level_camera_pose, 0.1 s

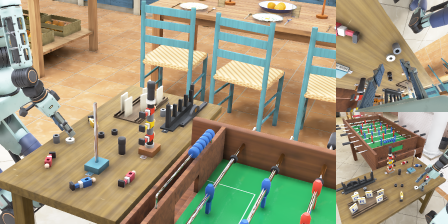R -353 868 1603, 39 86 33, -64 0 77, 56. Base. Camera 931, 2 44 90, 100 -4 0
R412717651539586533436500577056 B500500500

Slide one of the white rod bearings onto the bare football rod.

R412718651539586533436500577056
